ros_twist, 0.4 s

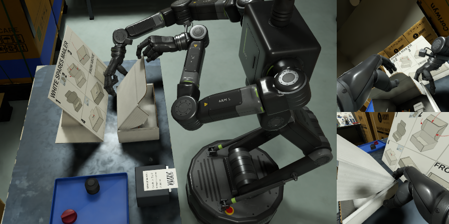R 556 -160 822, -36 53 -77, 82 57 0, 75, tips 15 1 124, 24 91 126, 6 92 125, -10 40 66, -22 39 60. L 450 -123 1020, 62 0 -78, -78 0 -62, 25, tips 15 -27 124, 24 -67 125, 7 -67 125, -10 -41 66, -21 -40 59. Base. Camera 467 879 1852, -7 -65 -76, -99 10 0

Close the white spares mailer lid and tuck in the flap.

right_twist: {linear: {x: -0.002, y: 0.001, z: 0.000}, angular: {x: 0.00, y: 0.00, z: 0.00}}
right_gripper: {position: 0.075}
right_thumb: {thumb_x: 0.000, thumb_y: 0.000, thumb_z: 0.000}
right_index: {index_x: 0.000, index_y: 0.000, index_z: 0.000}
right_middle: {middle_x: 0.000, middle_y: 0.000, middle_z: 0.000}
right_ring: {ring_x: 0.000, ring_y: 0.000, ring_z: 0.000}
right_little: {little_x: 0.000, little_y: 0.000, little_z: 0.000}
left_twist: {linear: {x: 0.030, y: 0.003, z: -0.036}, angular: {x: 0.01, y: 0.06, z: 0.02}}
left_gripper: {position: 0.025}
left_thumb: {thumb_x: 0.000, thumb_y: 0.000, thumb_z: 0.000}
left_index: {index_x: 0.000, index_y: 0.000, index_z: 0.000}
left_middle: {middle_x: 0.000, middle_y: 0.000, middle_z: 0.000}
left_ring: {ring_x: 0.000, ring_y: 0.000, ring_z: 0.000}
left_little: {little_x: 0.000, little_y: 0.000, little_z: 0.000}
cmd_vel: {linear: {x: 0.000, y: 0.000}, angular: {z: 0.000}}
